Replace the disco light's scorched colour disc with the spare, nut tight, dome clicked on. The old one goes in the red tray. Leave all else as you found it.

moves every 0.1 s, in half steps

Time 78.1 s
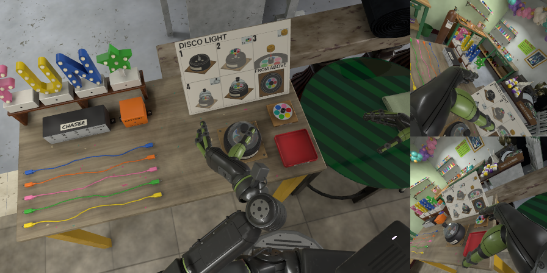C565 R621713351407536488487501599096t515488623i521606624m504606625r487607622l472604602e691762301 L507660331518526595598491484096t515512623i521394624m504394625r487393622l472396602e471682241

L502498500
R500494500 L500494500
R502482500e500484500 L500484500e500484500
R502468500e500468498 L502468500e498468500
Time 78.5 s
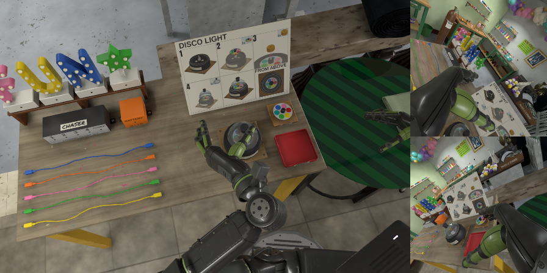C565 R621710351407536488487501599096t515488623i521606624m504606625r487607622l472604602e691760302 L507658331518526595598491484096t515512623i521394624m504394625r487393622l472396602e471681241

R500456500e500458500 L502456500e500456500
R500448500e499450504 L502448500e504454499
R500448500e501452504 L500448498e504456499
R502458499e500460500 L500456498e500460500
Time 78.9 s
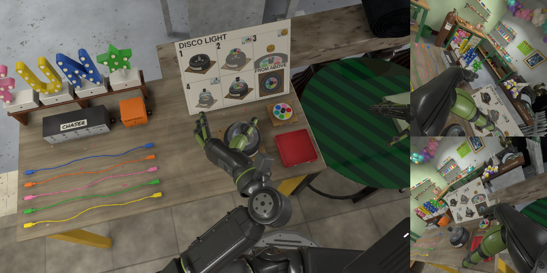C565 R621701351407536488487501599096t515488623i521606624m504606625r487607622l472604602e691750302 L507648331518526595598491484096t515512623i521394624m504394625r487393622l472396602e472671241

R502458499e500460500 L500458500e500460500
R500460500e500460500 L502460500e500460500
R500462500e500462500 L502460500e500462500
R500464500e500466498 L500464500e498464500
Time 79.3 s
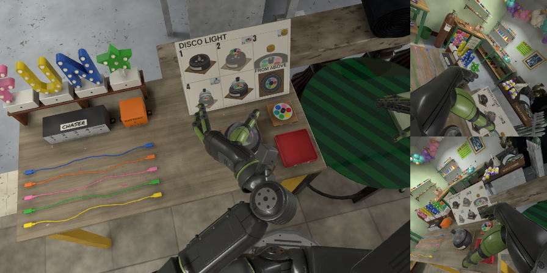C565 R621691351407536488487502599096t515488623i521606624m504606625r487607622l472604602e691741302 L507638331518526595598491484096t515512623i521394624m504394625r487393622l472396602e472662241

R502462499e500464498 L500462498e498462500
R500468498e499468496 L500466498e496464501
R500480498e499480494 L502480499e496476501
hold
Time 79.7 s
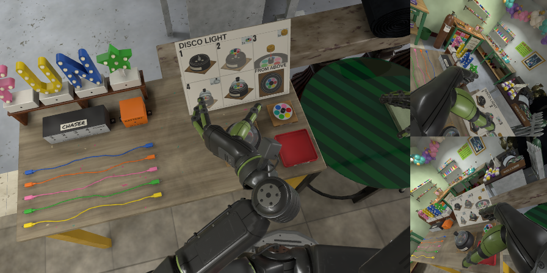C565 R621686351407536488487501599096t515488623i521606624m504606625r487607622l472604602e691735301 L507633331517526595598491484096t515512623i521394624m504394625r487393622l472396602e471655241

hold
hold
hold
hold
B500503502
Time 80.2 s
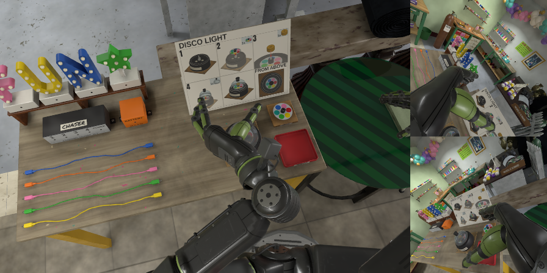C565 R621686351407536488487501599096t515488623i521606624m504606625r487607622l472604602e691735301 L507633331518526595598491484096t515512623i521394624m504394625r487393622l472396602e471655241

B501512509
B501524519
B501535528
B501545535
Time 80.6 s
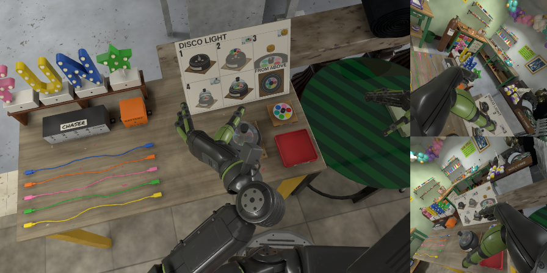C565 R607686353408535483482501598096t515488623i521606624m504606625r487607622l472604602e679735308 L494633328512527596599491490096t515512623i521394624m504394625r487393622l472396602e462655236

B501552541
B501555544
B501555543
B501553541
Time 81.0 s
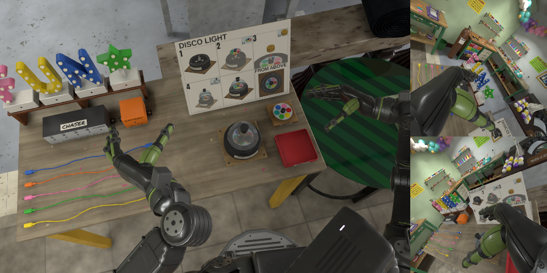C565 R567686356411536471470501595096t515488623i521606624m504606625r487607622l472604602e646735320 L458633316500526596600491502096t515512623i521394624m504394625r487393622l472396602e440655221

B501546537
B501538531
B501528522
B501516512
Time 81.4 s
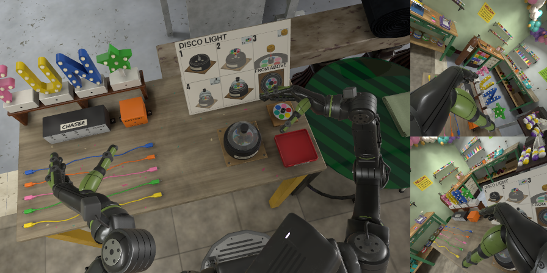C565 R538686355414536463461501592096t515488623i521606624m504606625r487607622l472604602e621735327 L434633305491526596599490512096t515512623i521394624m504394625r487393622l472396602e426654209

hold
R510500502
hold
hold
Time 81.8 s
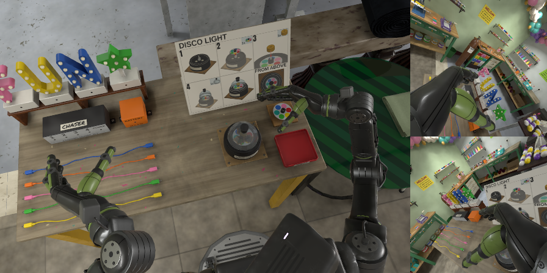C565 R539686355414535462460501592096t515488623i521606624m504606625r487607622l472604602e619735327 L435633304490527596599491513096t515512623i521394624m504394625r487393622l472396602e425654208

hold
hold
hold
hold
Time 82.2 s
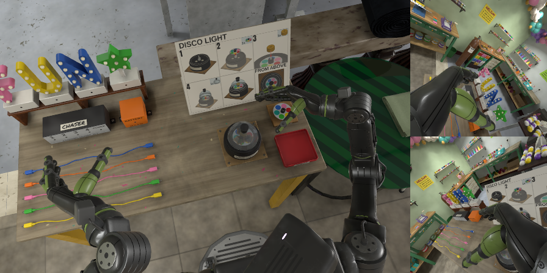C565 R537686355415536462460501592096t515488623i521606624m504606625r487607622l472604602e619735327 L433633304490526596599491513096t515512623i521394624m504394625r487393622l472396602e425655208

hold
hold
hold
Li498500500m500512501r500507501l500501501
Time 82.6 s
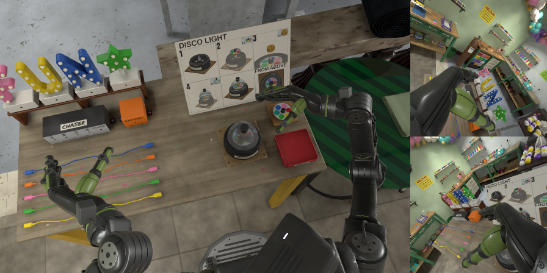C565 R537686355415536462460501592096t515488623i521606624m504606625r487607622l472604602e619735327 L434633304490526596599491513096t515512623i521394624m504394625r487393622l472396602e425655208

Li496500500m500543488r500533498l502518507
Li495500500m501558464r502561474l505549500
Lm502541455r502553453l507561474
Li498500500m502517467r504527453l505541452
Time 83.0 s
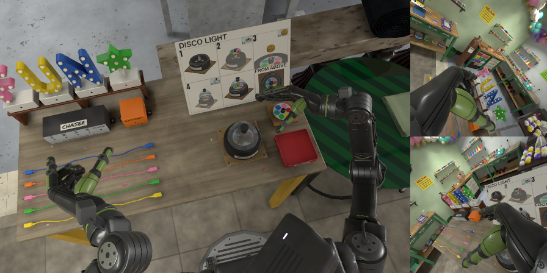C565 R537686355415536462460501592096t515488623i521606624m504606625r487607622l472604602e619735327 L434633304490526596599491513075t515512623i517395624m505448600r487447606l474435607e425655208

Lm501504487l503514463
Lm500502493r500501492l500500482
Lr500500498
Lm500500497r500500498l500499497
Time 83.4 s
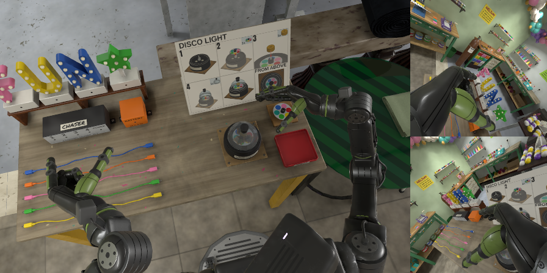C565 R537686355415536462460501592096t515488623i521606624m504606625r487607622l472604602e619735327 L434633304490526596599491513072t515512623i515394624m506457575r490460569l478462561e425655208

Ri501500500r500494501l500499500 Lr500500498
Ri502500500m501500500r500467498l502482507 Lr500500498
Rm502500500r502439474l505451500 Lr500500498
Rm502500500r502447453l507439474
